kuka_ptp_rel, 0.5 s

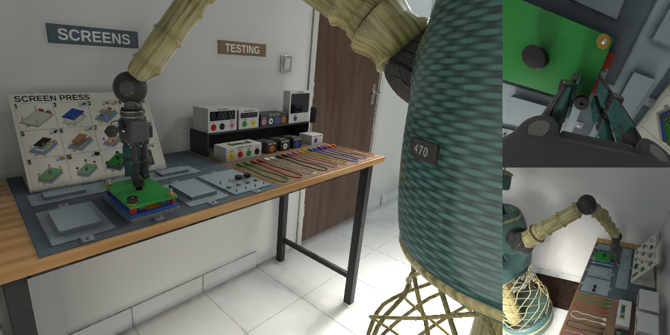R joints 136 32 -3 99 -35 -38 -34, 717 -497 64, 0 0 -100, 61 -79 -1, 30. Torso joints 622. Base. Camera 487 412 349, -10 -95 -29, -99 10 3

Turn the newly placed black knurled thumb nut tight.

PTP_REL {A1 3.08, A2 1.34, A3 -3.58, A4 3.90, A5 -1.46, A6 1.70, A7 -0.83}
